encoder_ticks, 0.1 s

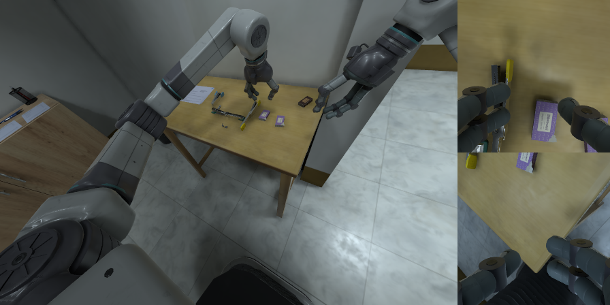R joints 96 5 -45 56 -97 107 -78, 673 59 130, -31 46 -83, 47 -69 -55, 22, tips 0 -20 146, 12 19 146, -12 19 147. L joints 98 45 -58 79 -113 96 -59, 757 279 73, 23 2 -97, 7 -100 0, 40, tips 0 29 146, 12 -28 146, -12 -28 146. Torso joints 61. Camera 293 51 452, 39 46 -80, 51 -83 -23
3138,2110,1535,2681,948,3263,1164,22,0,-20,146,12,19,146,-12,19,147,3160,2556,1391,2952,758,3140,1382,40,0,29,146,12,-28,146,-12,-28,146,61

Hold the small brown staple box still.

3138,2110,1535,2682,948,3263,1165,21,0,-20,146,12,18,147,-12,19,147,3198,2456,1368,2847,747,3154,1318,42,0,30,145,12,-29,146,-12,-29,146,61
